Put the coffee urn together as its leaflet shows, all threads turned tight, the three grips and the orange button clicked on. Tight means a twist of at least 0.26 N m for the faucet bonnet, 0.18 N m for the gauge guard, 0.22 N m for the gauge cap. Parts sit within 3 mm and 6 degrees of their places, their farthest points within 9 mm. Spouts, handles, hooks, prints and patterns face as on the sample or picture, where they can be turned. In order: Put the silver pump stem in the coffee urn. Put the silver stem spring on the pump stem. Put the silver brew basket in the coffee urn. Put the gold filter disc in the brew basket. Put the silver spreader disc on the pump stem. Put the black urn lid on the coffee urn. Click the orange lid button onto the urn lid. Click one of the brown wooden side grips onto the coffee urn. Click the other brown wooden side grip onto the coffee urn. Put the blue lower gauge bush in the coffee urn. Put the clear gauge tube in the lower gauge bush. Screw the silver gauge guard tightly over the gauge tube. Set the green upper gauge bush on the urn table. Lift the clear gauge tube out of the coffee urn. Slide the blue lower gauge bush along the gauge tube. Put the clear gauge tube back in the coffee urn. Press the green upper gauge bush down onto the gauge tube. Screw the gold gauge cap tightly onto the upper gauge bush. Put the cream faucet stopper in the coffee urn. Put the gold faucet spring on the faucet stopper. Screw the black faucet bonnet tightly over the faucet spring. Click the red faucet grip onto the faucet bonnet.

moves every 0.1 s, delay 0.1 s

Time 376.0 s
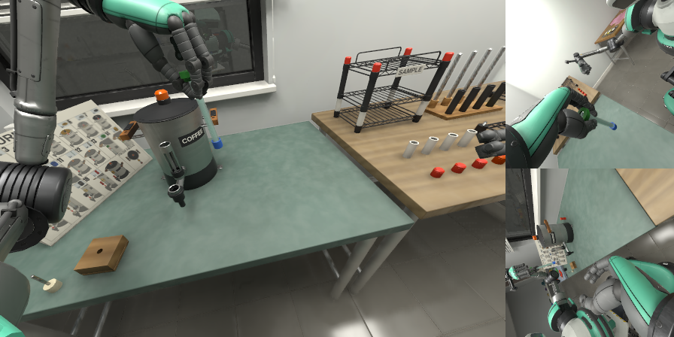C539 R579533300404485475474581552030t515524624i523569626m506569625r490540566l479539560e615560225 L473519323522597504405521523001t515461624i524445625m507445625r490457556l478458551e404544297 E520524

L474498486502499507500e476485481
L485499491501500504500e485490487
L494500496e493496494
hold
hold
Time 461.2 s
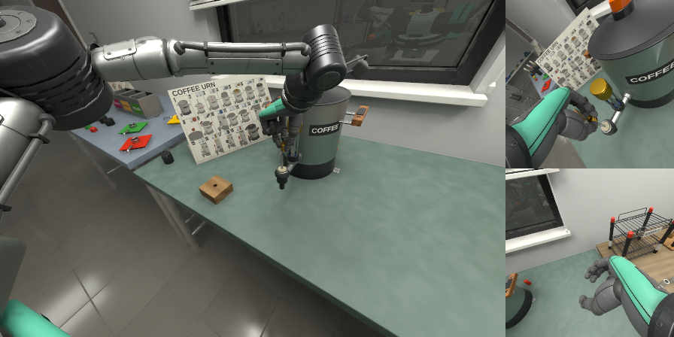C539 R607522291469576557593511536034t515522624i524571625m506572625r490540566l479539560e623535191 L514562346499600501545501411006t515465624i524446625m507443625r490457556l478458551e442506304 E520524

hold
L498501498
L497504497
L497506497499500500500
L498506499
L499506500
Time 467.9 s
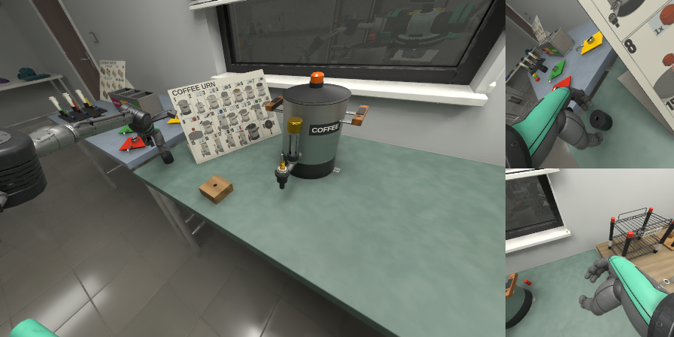C539 R607521291469576557593511536034t515522624i524571625m506572625r490540566l479539560e623536192 L400595406498600503545503411053t515487624i524419625m506419625r490459566l478461560e406531299 E520524

L500514500t501492499i499505500m500505499r500500498l500499498
L500512499t500496500i500505500m500505500r500500501l500499500
Lt500496500i500505500m500505500r500500501l500500501
L500502500t499497500i500505500m500504500
Lt500497500i500504500m501505500
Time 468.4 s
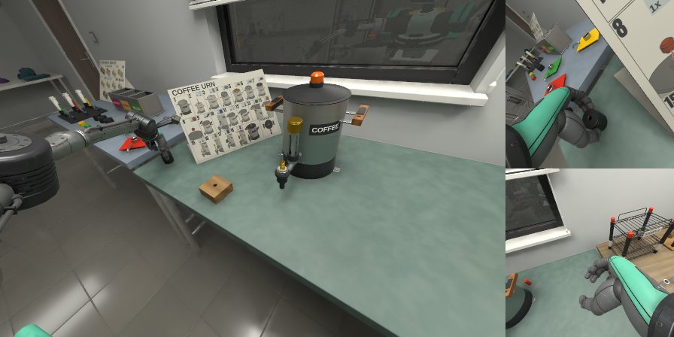C539 R607521291469576557593511536034t515522624i524571625m506572625r490540566l479539560e623536191 L400601406498600503545503411040t515480624i524425625m506426625r490460566l479461559e407534300 E520524

Lt500502500i500504500m501501500
Lt500496500i500501500m500501500r500500499l500500499
Lt501488498i499503499m499504498r500500497l500500498
Lt502481496i499506499m499507498l501500497
Lt501486497i499506499m500506498r500500497
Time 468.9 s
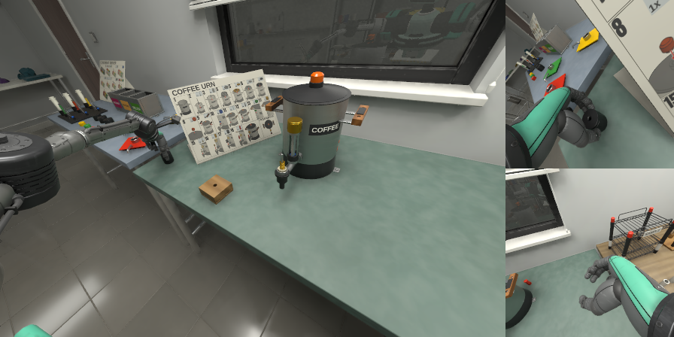C539 R607521291469576557593511536034t515522624i524571625m506572625r490540566l479539560e623536192 L400601406498600503545503411036t515479624i524428625m506428625r490459565l479461559e408534300 E520524

Lt501490498i500505499m500505499r500500497l501499497
Lr500500497
Lr500500497l500500498
L501495499r500500497l500500498
L503487498
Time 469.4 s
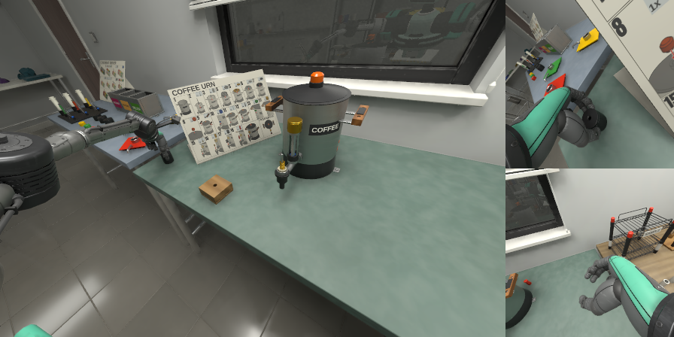C539 R607521291469576557593511536034t515522624i524571625m506572625r490540566l479539560e623536192 L400601406498600503545503411035t515478624i524428625m506428625r490460560l479460555e407534300 E520524

L510481493500499499500r500499497l500499498
L521478486
L532477479500497500500
L541475474500496500500t500489498i499506499m500506498r499499499l500499499e486481488
L546475472500494500500t500487498m500507498
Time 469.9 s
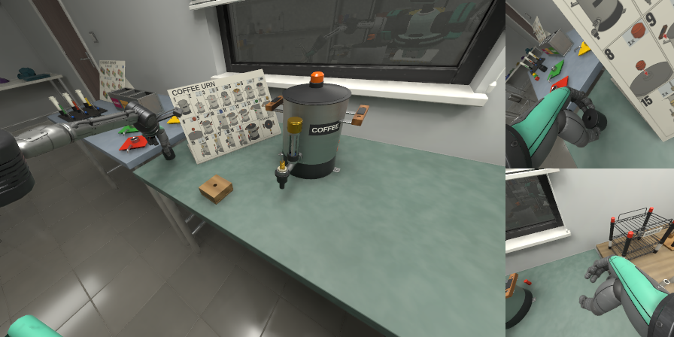C539 R607521291469576557593511536034t515522624i524571625m506572625r490540566l479539560e623536191 L407592401499600503546503411035t515478624i524428625m506428625r490459557l479459552e402529295 E520524

L548474472499494500500t501485497i499507499m500508498r500499499
L548475473499493500500r500499499
L549475474499492500500t501483496i499509498m500510497
L551476474499492500500e513485505
L552477474499492500500e518483509
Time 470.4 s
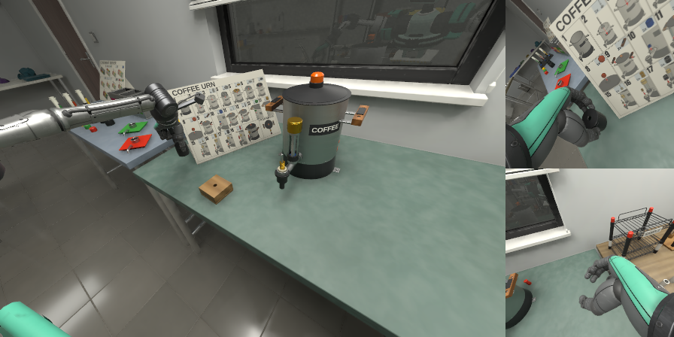C539 R607521291469576557593511536034t515522624i524571625m506572625r490540566l479539560e623536192 L431580388498600504556504417034t515478624i524429625m506428625r490457556l478458551e400522293 E520524

L552477474499491500500e520483509
L552478474499491500500e525483511
L553479474499491500500
L554481474499492500500
L554481475499492499500
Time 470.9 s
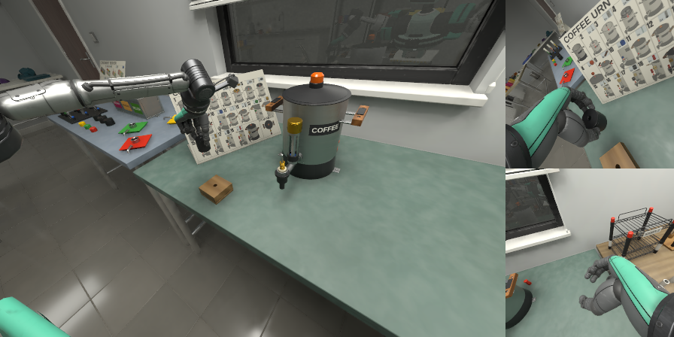C539 R607521291469576557593511536034t515522624i524571625m506572625r490540566l479539560e623536192 L456569375497600503568504427034t515478624i524429625m506428625r490457556l478458551e410514298 E520524

L554482475499492499500e539485511
L554483475499492500500e542485509
L554484474499493500500e543487507
L554487474499494500500e545491506
L554488475500494500500e547485500
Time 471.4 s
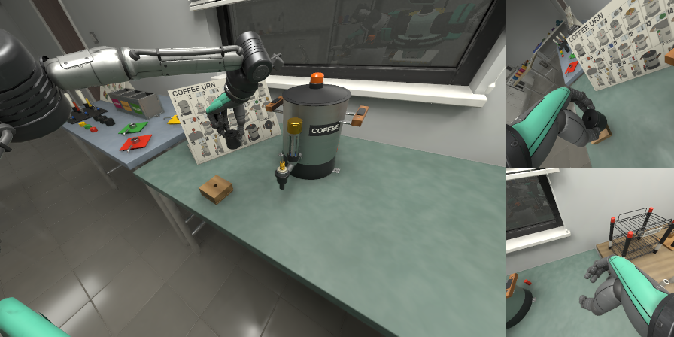C539 R607522291469576557593511536034t515522624i524571625m506572625r490540566l479539560e623536192 L483560362497600502577504437034t515478624i524429625m506428625r490457556l478458551e430507303 E520524

L553489475500495500500e548484496
L550491474500496500500e548485493
L544495477499497500500e542490492
L534499483500497499500
L521502489
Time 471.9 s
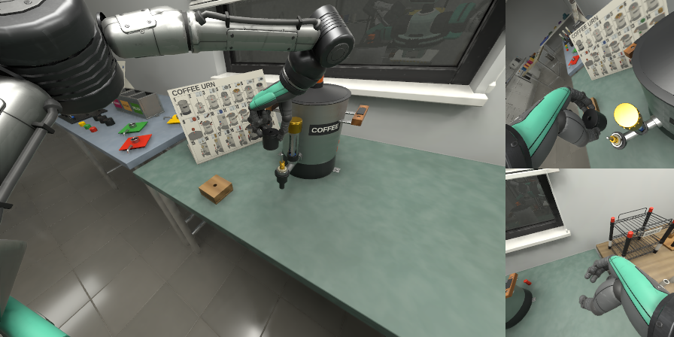C539 R607521291469576557593511536034t515522624i524571625m506572625r490540566l479539560e623536192 L508556350496600502582504443034t515478624i524429625m506428625r490457556l478458551e453500301 E520524

L509501495t501485497i499507499m500508498
Lt501488497i499506499m500506498
hold
Lt501488498
L500500499
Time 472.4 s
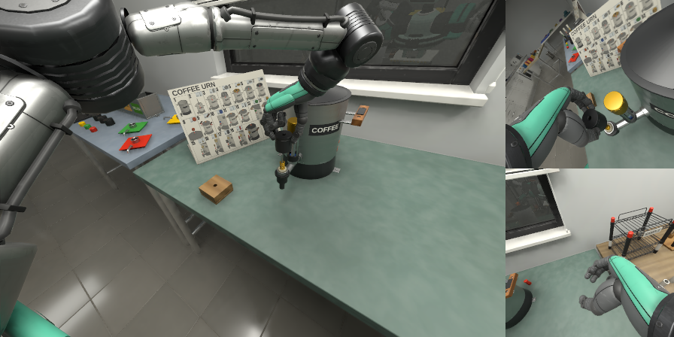C539 R607521291469576557593511536034t515522624i524571625m506572625r490540566l479539560e623536191 L514556347497600502583503445035t515478624i524429625m506428625r490457556l478458551e458501301 E520524

L498504498
L496510496e497497499
L497518497e498500500
L499523498e501504502
L500524499
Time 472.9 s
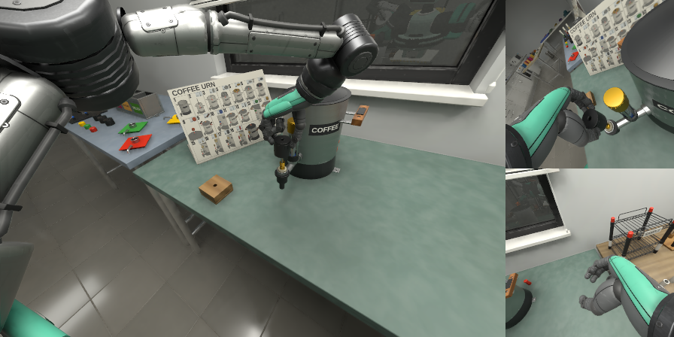C539 R607521291469576557593511536034t515522624i524571625m506572625r490540566l479539560e623536191 L513560346497600502583503445035t515478624i524429625m506428625r490457556l478458551e457500301 E520524

L500521500
L500516500
L500514500
L501511499
L501511499
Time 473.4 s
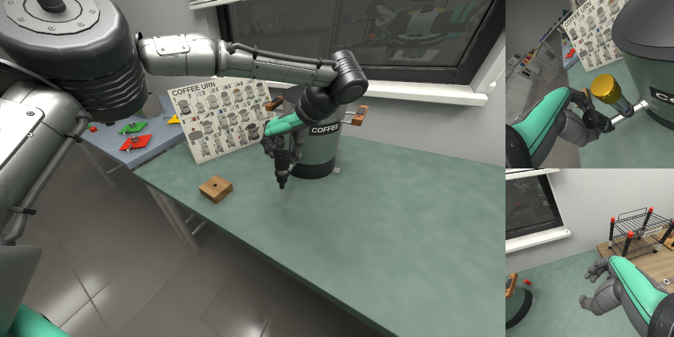C539 R607521291469576557593511536034t515522624i524571625m506572625r490540566l479539560e623536191 L513570346497600502583503445035t515478624i524429625m506428625r490457556l478458551e458504302 E520524

L500508500
L500504500
Lt502487497m500507499
Lt502485497i499507499
L500501500t502483496i499508498m500509498
Li499509498
hold
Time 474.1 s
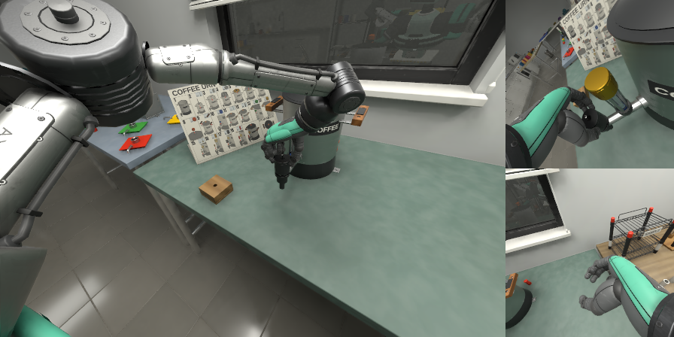C539 R607521291469576557593511536034t515522624i524571625m506572625r490540566l479539560e623536192 L513573346497600502583503445034t515478624i524429625m506428625r490457556l478458551e458506303 E520524

L500501500500504500500t503472491i498514496m500514495r500500501
L500501500500512500500t505459483i497521494m499521492
L500501500500518500500t504459482m499521491
L500501500500521500500t504459482i498522493m500522491r500499499
L499501500500517500500t501478494i499511498m501511497e487494499
L498500500500509500500t500501500i499500500m501500500r500501500
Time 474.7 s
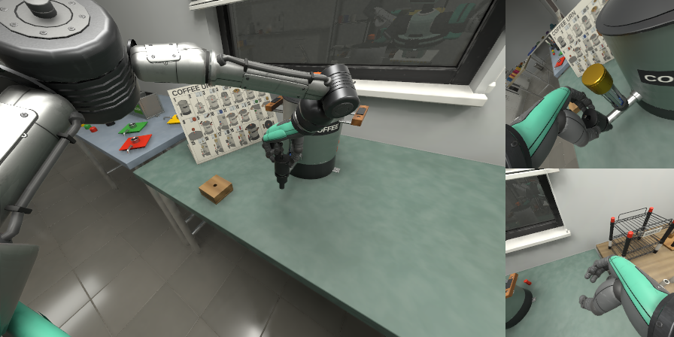C539 R607521291469576557593511536034t515522624i524571625m506572625r490540566l479539560e623536192 L513574345498600502570503429032t517476624i524429625m505429625r490457556l478458551e453504303 E520524

L498501500503502497500t500501500i499499500m499499500r500501500
L498501499507498492500t499501500i500498500m499498500
L498500504509497490500t499500500i500498500m500498500
L500499513
L493499509502499498500i500500499
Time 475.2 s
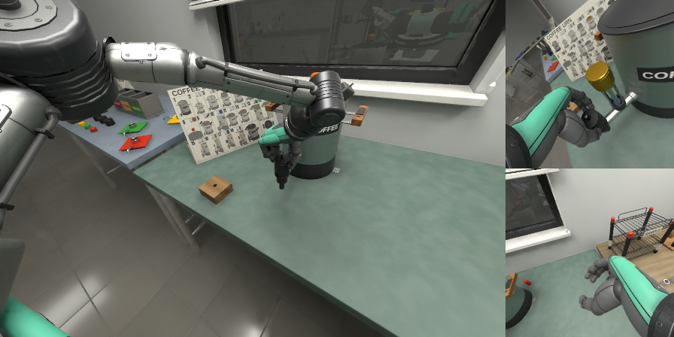C539 R607522291469576557593511536034t515522624i524571625m506572625r490540566l479539560e623536191 L513574346506599510566503425039t516481625i524427625m505426625r490458556l478458551e447503303 E520524

L478500491t501496499i500501500
L476500476t500493499m500501500e477491495
L491500473t497489498
L515500488t499492499
L535500513t499500500i500499500r500502503l500500503
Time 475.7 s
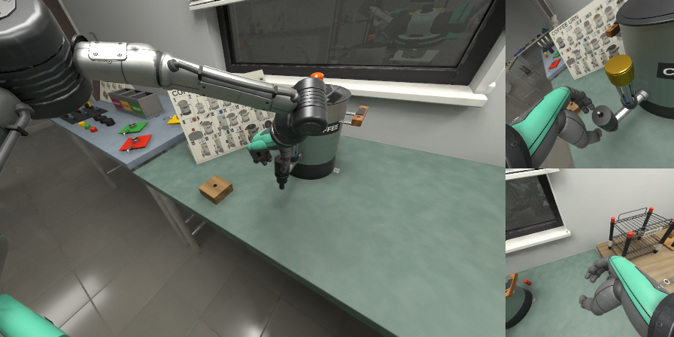C539 R607521291469576557593511536034t515522624i524571625m506572625r490540566l479539560e623536191 L508574341508599512567503426038t516480624i523427625m506426625r490458556l478458551e441501302 E520524

L530500529t499503501m500499500r500501506l500501503
L511500529i501506499r500501505l500501503
L485500511m501505499e486499500
L465499486r500500502l500500502e466491496
L470499471i500499500r500500502e469489494
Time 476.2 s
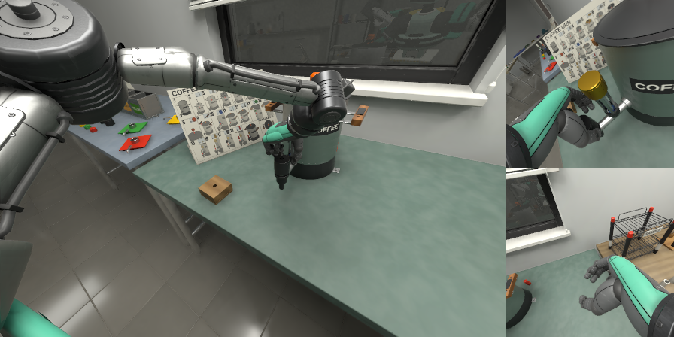C539 R607522291469576557593511536034t515522624i524571625m506572625r490540566l479539560e622535191 L514574349507599511567504426040t516481624i524427625m506425625r490460562l478460555e448504303 E520524

L489500471t494493499r500500502l500500502e489493496
L516500488t497494499e515499500
L535500513t499499500r500500502l500500501e533506503
L530500528m500499500l501501502e530508503
L510500528i500507500
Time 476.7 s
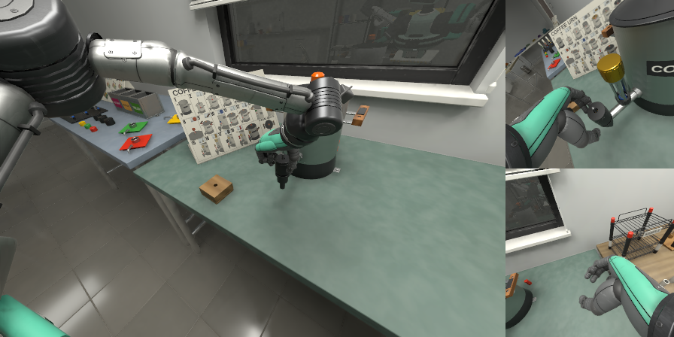C539 R607521291469576557593510536034t515522624i524571625m506572625r490540566l479539560e623536192 L513574342507599512567504426042t515480624i524420625m506425625r490460565l478460557e447502302 E520524

L485500511m500505499
L465499487i500501500
L470499471
L489500471t495493499i500499500
L516500489e515497499
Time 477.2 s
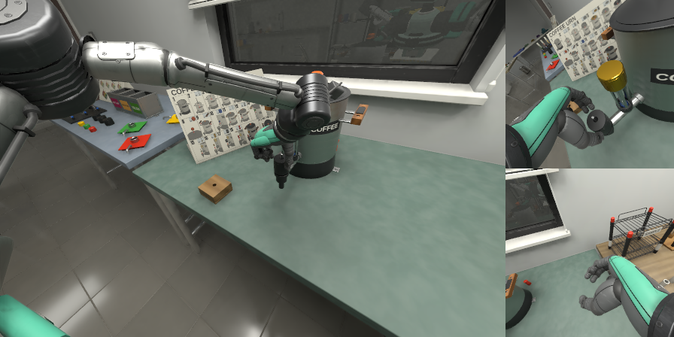C539 R607521291469576557593511536034t515522624i524571625m506572625r490540566l479539560e623536192 L508574343508599512567504426044t516485625i524427625m506426625r490460566l479461559e441502302 E520524

L535501513l500500501e534504502
L530500528t500500501e531507503
L510500528i500507499
L484499511i500503500
L465500487t500500499i500501500
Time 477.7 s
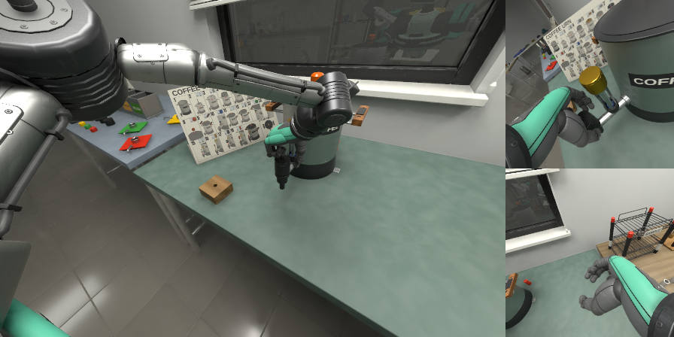C539 R607522291469576557593511536034t515522624i524571625m506572625r490540566l479539560e623535191 L517574348507599512567504426040t515481625i524426625m506425625r490460566l479461560e451503303 E520524

L470500472i500499500
L489500471t494493499
L516500488t498494499e515497499
L535500513t500498500e535503501
L530500529t501500500
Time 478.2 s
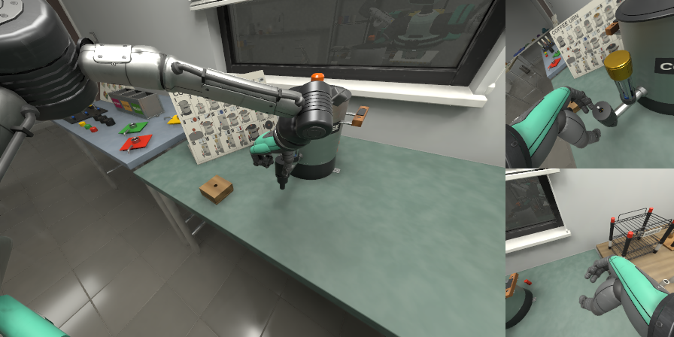C539 R607521291469576557593510536034t515522624i524571625m506572625r490540566l479539560e623536191 L510574340508599512567504426040t514480624i524425625m506426625r490460566l479461560e444502302 E520524

L510500528i501507500
L485499511i500503500
L465499486i500501500
L470499471e469490495
L489500471t494494500e489492496
